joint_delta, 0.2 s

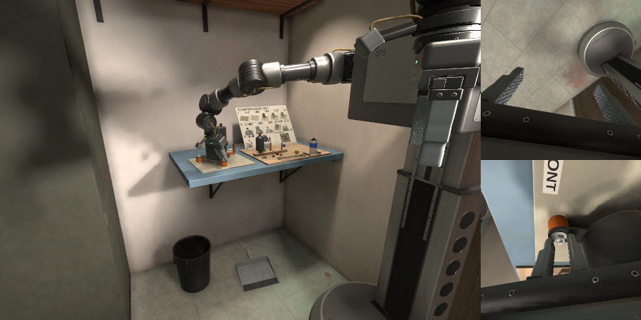R joints 88 7 125 53 53 45 -15, 532 -544 55, -38 -26 -89, 58 -82 0, 21. L joints 135 44 -126 133 -67 22 -53, 401 300 283, 0 0 -100, -73 -69 0, 110. Torso joints 795. Base. Camera 716 525 356, -24 -93 -28, -97 25 -3

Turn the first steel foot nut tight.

R498495493504501492492500 B500500500
